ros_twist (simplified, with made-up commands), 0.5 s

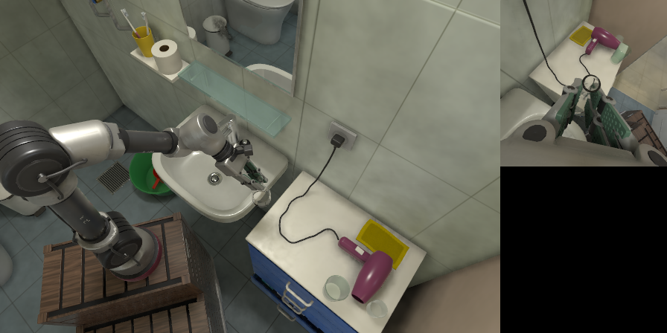R 319 -536 252, -40 -51 -76, -79 62 0, 16. Camera -98 -454 1112, 48 -8 -87, -24 -97 -5

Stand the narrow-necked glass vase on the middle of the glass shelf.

twist: {linear: {x: 0.149, y: 0.053, z: 0.119}, angular: {x: 0.00, y: 0.00, z: 0.72}}
gripper: {position: 0.000}
